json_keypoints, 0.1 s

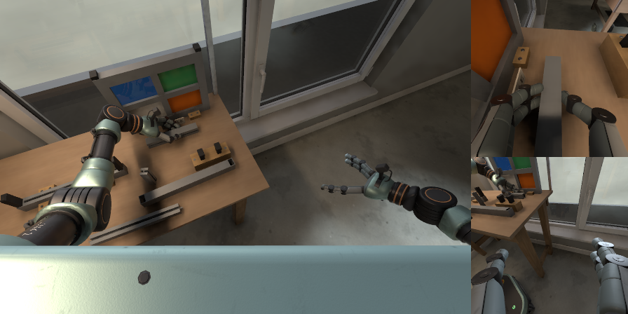R 405 -332 891, 59 65 -48, 71 -70 -7, 126, tips 0 -75 146, 12 74 147, -12 74 147. L 614 232 828, 30 -66 -69, -91 -41 0, 23, tips 0 23 145, 12 -17 146, -12 -17 146. Base. Head 0 61. Camera 119 -1 1514, 48 0 -87, 0 -100 0
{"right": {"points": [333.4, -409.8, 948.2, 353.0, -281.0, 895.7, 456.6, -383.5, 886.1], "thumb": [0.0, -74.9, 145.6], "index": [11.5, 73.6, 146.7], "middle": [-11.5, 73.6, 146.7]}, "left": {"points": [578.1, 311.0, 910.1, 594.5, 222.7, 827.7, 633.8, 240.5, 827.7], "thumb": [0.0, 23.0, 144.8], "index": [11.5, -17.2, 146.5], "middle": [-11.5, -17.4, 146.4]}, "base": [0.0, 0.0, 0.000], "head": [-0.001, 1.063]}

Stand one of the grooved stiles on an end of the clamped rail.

{"right": {"points": [333.4, -409.9, 948.1, 353.0, -281.1, 895.6, 456.7, -383.6, 886.1]}, "left": {"points": [577.1, 311.0, 915.6, 600.1, 226.4, 832.5, 626.2, 238.0, 832.7], "thumb": [0.0, -12.0, 126.8], "index": [11.5, 9.3, 133.5], "middle": [-11.5, 10.5, 133.6]}}
